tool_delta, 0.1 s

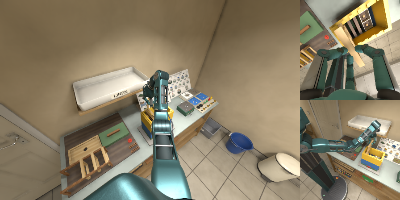R 7 496 512, 5 100 3, 90 -3 -42, 18, tips 0 -15 151, 20 11 153, -13 7 151. Base. Head 55 42. Camera 1741, 0 67 74, 100 0 0

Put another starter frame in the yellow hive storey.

R516507504499502500485t500504498i487493494m507497497 B500500500
